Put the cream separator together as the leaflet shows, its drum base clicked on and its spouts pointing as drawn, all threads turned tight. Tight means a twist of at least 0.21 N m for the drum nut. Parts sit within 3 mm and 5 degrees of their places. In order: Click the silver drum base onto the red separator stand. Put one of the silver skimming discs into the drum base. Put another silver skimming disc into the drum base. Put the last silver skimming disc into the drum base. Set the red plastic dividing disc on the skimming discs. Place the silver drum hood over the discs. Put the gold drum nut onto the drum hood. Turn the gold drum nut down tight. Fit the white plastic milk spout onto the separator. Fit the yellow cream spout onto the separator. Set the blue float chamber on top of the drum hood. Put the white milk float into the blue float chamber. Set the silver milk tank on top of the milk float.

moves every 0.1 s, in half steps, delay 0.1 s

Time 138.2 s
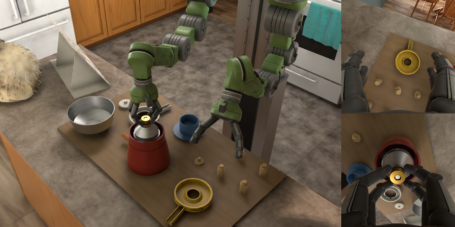C539 R476709506499600500405499468022t518481647i518519647m482519646r482481647e505674573 L533703462470577443411500546126t518574647i518425646m482425646r482574646e587702548

hold
hold
R501498503500454500500
R500498504500406500500
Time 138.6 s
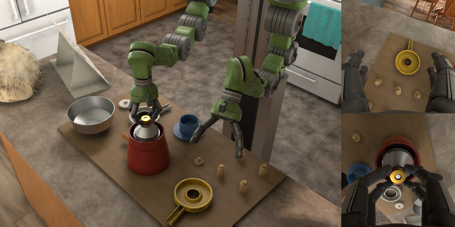C539 R476709506499600500411499455022t518481647i518519647m482519646r482481647e505674573 L533703462470577443411500546126t518574647i518425646m482425646r482574646e587702548

R502498505500388500500
R502498505501388498500
R502498505501388498500
R500496504498388499500
